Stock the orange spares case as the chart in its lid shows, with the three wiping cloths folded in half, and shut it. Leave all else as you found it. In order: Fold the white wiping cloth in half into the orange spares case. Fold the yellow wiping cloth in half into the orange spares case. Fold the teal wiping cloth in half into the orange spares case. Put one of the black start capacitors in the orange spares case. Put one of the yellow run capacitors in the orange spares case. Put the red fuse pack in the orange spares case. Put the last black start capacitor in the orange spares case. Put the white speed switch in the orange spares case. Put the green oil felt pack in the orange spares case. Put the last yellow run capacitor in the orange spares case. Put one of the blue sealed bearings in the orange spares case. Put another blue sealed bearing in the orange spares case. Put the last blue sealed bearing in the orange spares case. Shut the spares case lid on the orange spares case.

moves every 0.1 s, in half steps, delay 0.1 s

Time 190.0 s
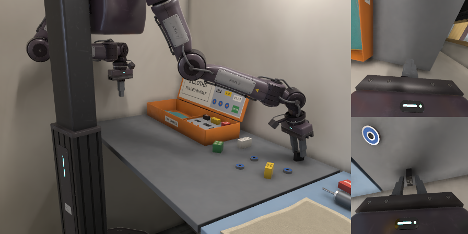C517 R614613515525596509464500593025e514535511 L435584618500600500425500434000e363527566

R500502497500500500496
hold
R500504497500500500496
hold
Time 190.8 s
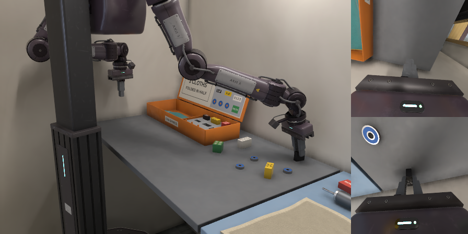C517 R614613514524597509464500593015e515534511 L435584618500600500425500434000e363527566

hold
hold
hold
R503504497e501500493
Re503500479
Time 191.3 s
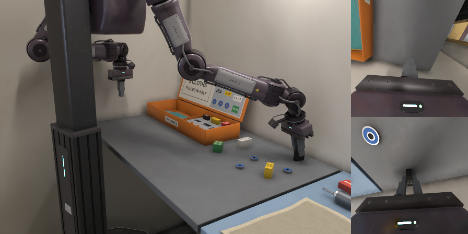C517 R614613515524597509464500593015e514535511 L435584618500600500425500434000e363527566

Re502498470
Re505496470
R500500497e505496473
R501482498e498500485
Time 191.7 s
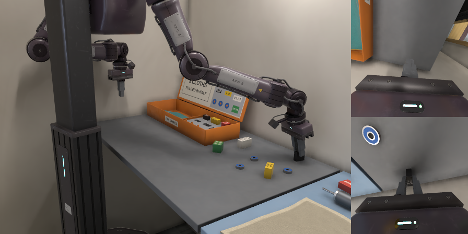C517 R614613514524597509464501593015e515534503 L435584618500600500425500434000e363527566

R500460497e490504499
R496446502500494500500
R492442506500486500500
R480448520502476501500
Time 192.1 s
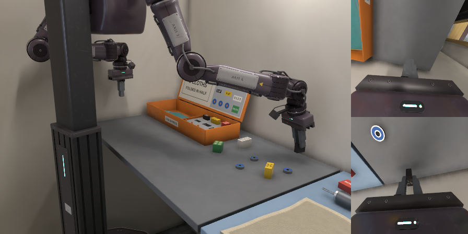C517 R613603515525596510461501592015e513535503 L435584618500600500425500434000e363527566

R465456534502468501500
R456468544500466500500
R452480549500466500500
R449490549500464500500
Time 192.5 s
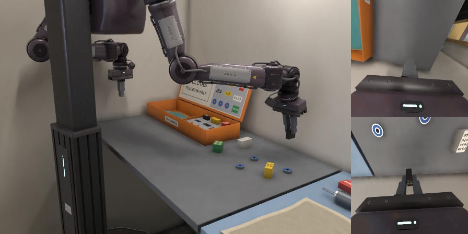C517 R605594524521596515440501580015e507537507 L435584618500600500425500434000e363527566

R448496550502464501500
R447498552502466501500
R444498555500466500500
R443500556500466500500
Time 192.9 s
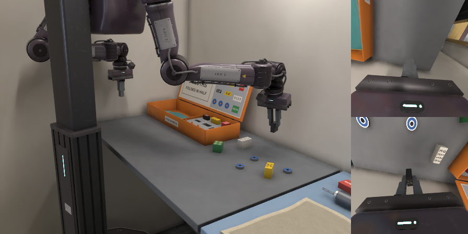C517 R593592536517597520421501561015e500539513 L435584618500600500425500434000e363527566

R443500556502466501500
R441502555502466501500
R443502556500464500500
R444502555500464500500
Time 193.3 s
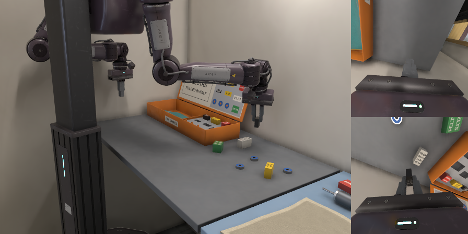C517 R580592549511597524408501538015e493540518 L435584618500600500425500434000e363527566

R444504552502466501500
R444504552502466501500
R444504552500466500500
R444504552500466500500
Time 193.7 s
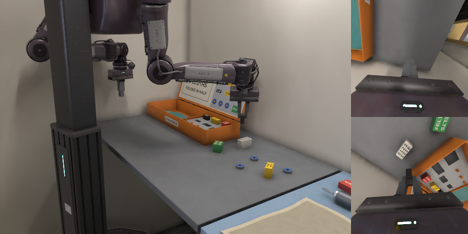C517 R568592561504597526401501512015e487540521 L435584618500600500425500434000e363527566

R445504553502466501500
R444504555502466501500
R443504553500466500500e506496521
R440506554500466500500e510496516
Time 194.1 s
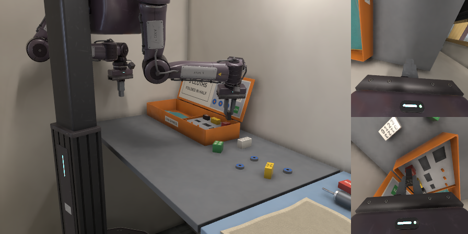C517 R555592574497596526401501485015e483539524 L435584618500600500425500434000e363527566

R441508555499468502500
R439510558499470502500
R437510560502470501500e495498509
R439514558503472500500e499498507
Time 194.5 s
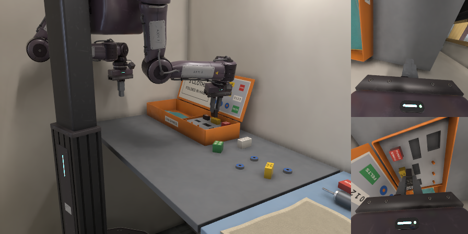C517 R542593587490597523408500461015e484540524 L435584618500600500425500434000e363527566

R441516555502474501500e512500505
R448524547500484500500e524500497
R458530543
R475532523
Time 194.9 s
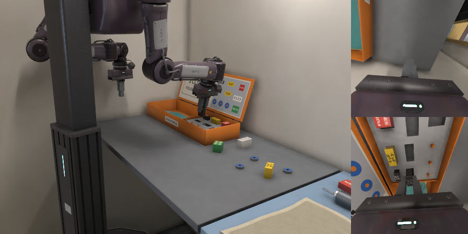C517 R529598600487597521415500447015e486540521 L435584618500600500425500434000e363527566

R491528508
R498518499
hold
hold
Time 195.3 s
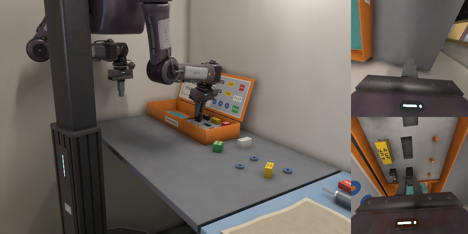C517 R527602602487597522415500448015e490540518 L435584618500600500425500434000e363527566

hold
R498504496
R497504495
hold
hold
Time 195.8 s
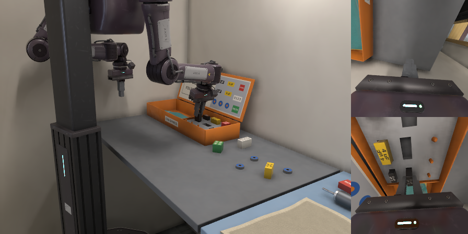C517 R526603601487597522415500448015e490540517 L435584618500600500425500434000e363527566

R500502497500498500500
hold
hold
R500502500
R500504500
